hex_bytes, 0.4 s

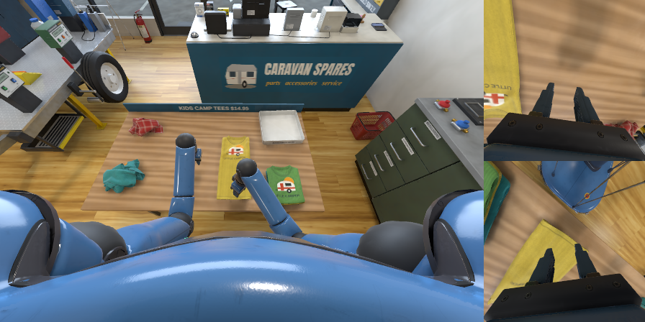R -11 745 264, -13 99 -3, -65 -11 -75, 41. L -255 746 427, -13 98 15, -99 -13 0, 40. Base. Head 0 60. Camera 870, 0 87 50, 100 0 0

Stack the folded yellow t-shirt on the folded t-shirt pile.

79560C80B85485770486C7816B38118A3859B0E861800800800800800
